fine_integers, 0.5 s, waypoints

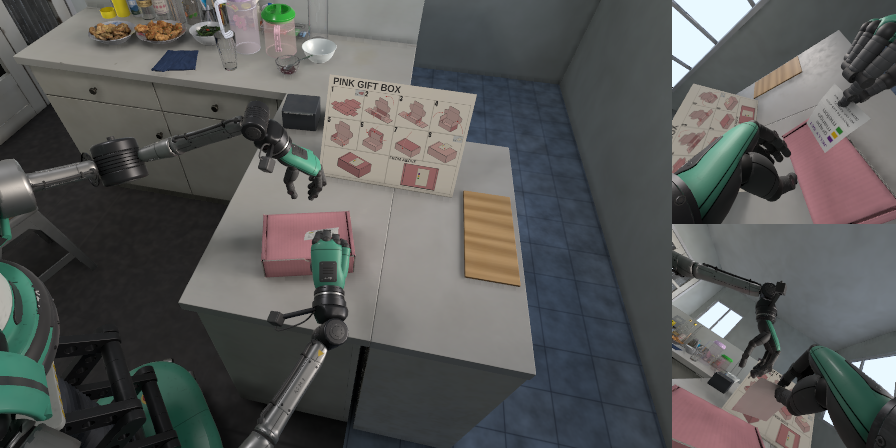R 633 -79 988, 48 77 -42, 22 36 91, 0, tips 15 41 123, 17 51 125, 7 45 62, -10 43 56, -22 42 51. L 663 56 990, -8 5 -100, -90 42 10, 24, tips 15 -27 124, 21 -66 126, 4 -66 125, -13 -67 122, -28 -69 110. Base. Camera 354 -539 1672, 36 53 -76, 84 -54 2
63306,-7873,98804,6594,23295,14825,0,1509,4131,12347,1663,5136,12524,653,4534,6235,-999,4305,5566,-2198,4227,5068,66347,5575,98977,16581,-26128,-1371,2402,1533,-2719,12444,2089,-6598,12562,424,-6645,12497,-1269,-6723,12184,-2751,-6947,10965,0,0,0

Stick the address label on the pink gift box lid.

65257,-2911,92983,5948,23696,15091,0,1794,5083,11996,1876,3973,12052,655,4449,6281,-1012,4331,5557,-2162,4227,5061,67692,6217,98198,15845,-26518,-1457,2419,1525,-2756,12411,2090,-6516,12511,424,-6603,12492,-1271,-6823,12203,-2754,-6930,10963,1,-11,-1
